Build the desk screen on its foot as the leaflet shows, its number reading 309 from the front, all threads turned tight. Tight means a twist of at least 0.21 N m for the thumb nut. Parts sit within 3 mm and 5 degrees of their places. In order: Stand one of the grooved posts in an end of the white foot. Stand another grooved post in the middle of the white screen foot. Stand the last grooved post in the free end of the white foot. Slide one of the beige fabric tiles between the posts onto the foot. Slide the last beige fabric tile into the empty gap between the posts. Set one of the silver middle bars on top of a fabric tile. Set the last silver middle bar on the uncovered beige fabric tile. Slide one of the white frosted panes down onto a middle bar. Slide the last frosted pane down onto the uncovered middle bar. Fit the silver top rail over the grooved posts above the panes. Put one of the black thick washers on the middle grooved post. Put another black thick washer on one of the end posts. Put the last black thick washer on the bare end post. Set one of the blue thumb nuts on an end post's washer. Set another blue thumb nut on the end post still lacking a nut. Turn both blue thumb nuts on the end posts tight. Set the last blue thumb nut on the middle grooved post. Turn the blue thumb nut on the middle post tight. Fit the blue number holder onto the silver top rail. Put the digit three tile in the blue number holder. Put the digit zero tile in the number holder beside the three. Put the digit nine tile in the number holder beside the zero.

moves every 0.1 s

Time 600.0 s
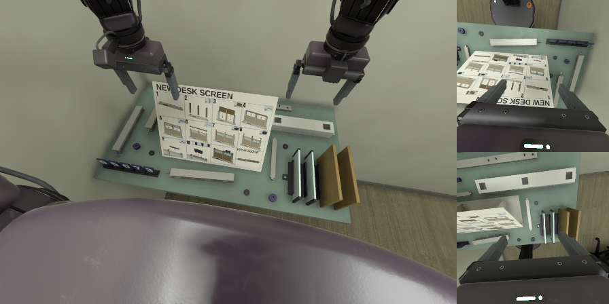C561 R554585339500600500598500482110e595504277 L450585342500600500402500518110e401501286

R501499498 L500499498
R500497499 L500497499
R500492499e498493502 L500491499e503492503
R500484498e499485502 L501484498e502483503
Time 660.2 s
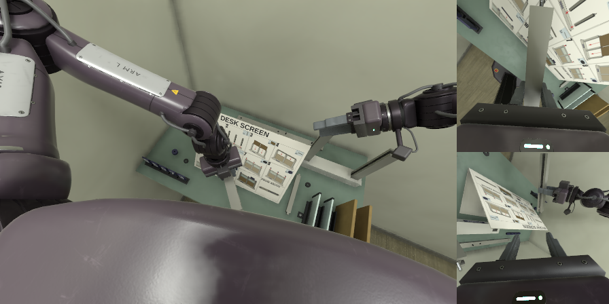C561 R559598324422560518437423486055e631546237 L500639306520598497596481522030e422537322

R476479475478513508500 L503485501504525494500
R483485482484509506500 L503489502505525493500
R489491489490505504500 L502491502505524493500
L502492501506524493500e491494494
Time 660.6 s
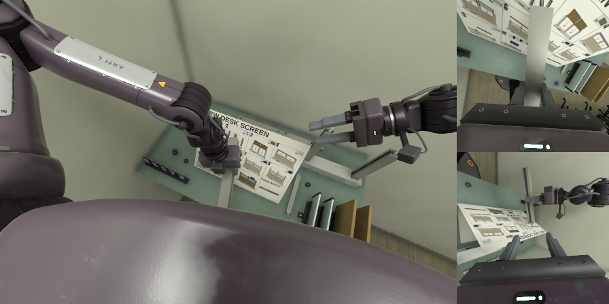C561 R553593317420558515443418510055e631547232 L501635307528596495594472484030e417534319

L502492501507524493500
R499499499 L503491500507525493500
R498499498500500500500 L503491500507524493500
L503492501508524493500
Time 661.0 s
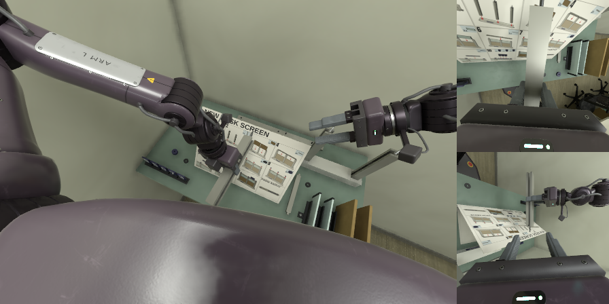C561 R553593317420558515443418511055e631547231 L503631308536593493578466447030e413532316

R499499499 L503492502509524493500
L505491504509524492500e495495495
L506491506509523492500
L509491510510523493500
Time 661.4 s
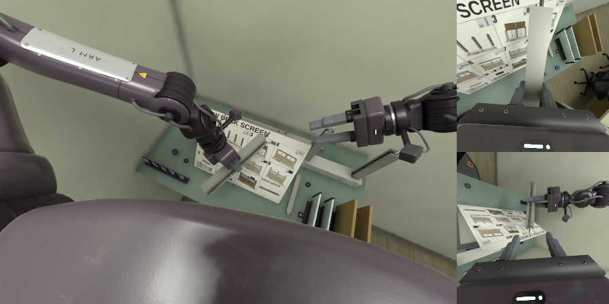C561 R553592317420558515443418511055e632547232 L506628311543590492550469419030e410530314

L512491512510523493500
L513491513511523492500
L513491514512522492500
L513491513512522492500
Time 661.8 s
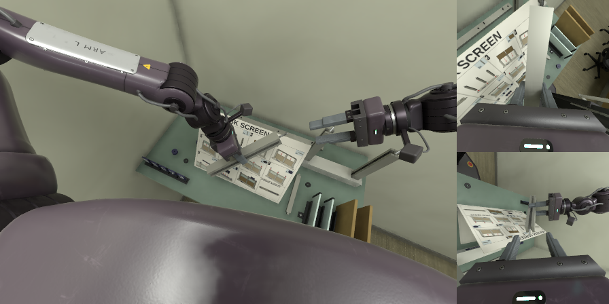C561 R553592317420558515443418511055e631547231 L512624317550586491515481403030e411529315

L513491513512521492500
L511492512511519492500e506495501
L509493510510516493500e506495501
L506495506507512496500e502501502
